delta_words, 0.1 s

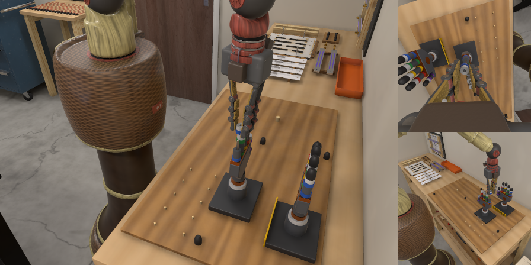R 94 394 578, 0 100 1, -82 0 57, 20. Base. Camera 693, 0 58 81, 100 0 0

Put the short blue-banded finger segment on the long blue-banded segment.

R left 3 down 5 away 2 tipaway 0 close 3 B500500500
